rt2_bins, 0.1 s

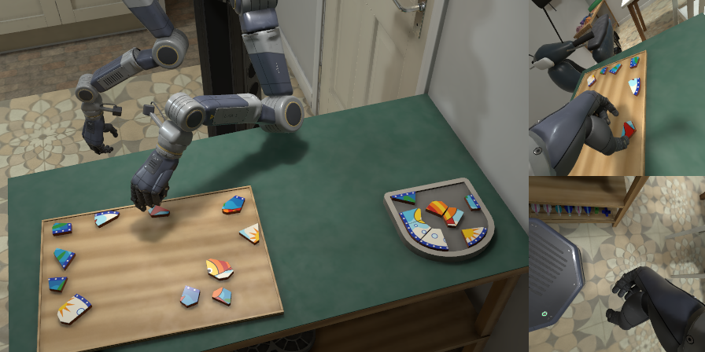R 171 -295 544, -56 0 -83, 83 0 -56, 32, tips 15 23 124, 21 70 125, 4 70 125, -12 70 122, -28 73 109. L 523 184 879, 0 0 -100, -96 28 0, 27, tips 15 -18 125, 15 -76 125, 6 -43 74, -10 -40 66, -21 -39 60. Base. Camera 1218 882 1984, -59 -34 -74, -48 87 -2

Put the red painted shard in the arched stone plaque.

0 128 128 128 128 128 128 171 128 128 128 128 128 128 128 128 128 128 128 128 128 128 128 128 128 126 128 128 128 184 128 128 128 128 128 128 128 128 128 128 128 128 128 128 128 128 128 128
